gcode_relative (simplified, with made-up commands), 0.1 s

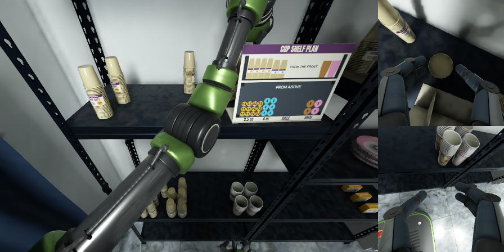R 309 -218 756, 60 -32 -73, -11 -94 32, 55, tips 0 -37 146, 12 35 146, -12 36 146. L 671 -172 1462, 47 18 -87, 35 -94 0, 57, tips 0 38 145, 12 -37 146, -12 -36 146. Base. Head 0 38. Camera 119 -2 1597, 79 0 -62, 0 -100 0

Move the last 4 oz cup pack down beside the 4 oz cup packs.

T1 G91 G1 X0.0 Y0.0 Z0.0 A0.0 B0.0 C0.0 S55.6
T2 G91 G1 X0.2 Y-0.1 Z-0.5 A0.0 B0.0 C0.0 S52.7
